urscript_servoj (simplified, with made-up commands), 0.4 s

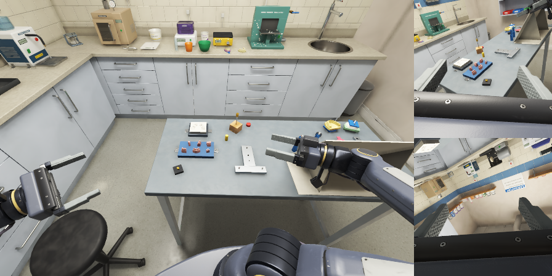R joints -32 -40 -74 118 36 64 89, 313 -362 248, 74 66 -11, -60 73 33, 109. L joints 22 12 -5 114 67 84 30, 410 168 247, 27 -96 -7, -93 -24 -29, 110. Torso joints 506. Base. Camera 46 -32 643, 66 -27 -70, -38 -93 0
right: servoj([-0.5607, -0.6914, -1.2888, 2.0651, 0.6226, 1.1121, 1.5575])
right: rq_move(2)
left: servoj([0.3761, 0.2153, -0.0881, 1.9971, 1.1619, 1.4663, 0.5234])
left: rq_move(0)
set_torso([0.506])
set_base([0.000, 0.000, 0.0000])

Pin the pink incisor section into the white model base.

right: servoj([-0.3380, -0.5505, -0.8486, 2.2083, 0.5091, 0.8321, 1.5369])
right: rq_move(162)
left: servoj([0.3755, 0.2140, -0.0878, 1.9964, 1.1621, 1.4662, 0.5257])
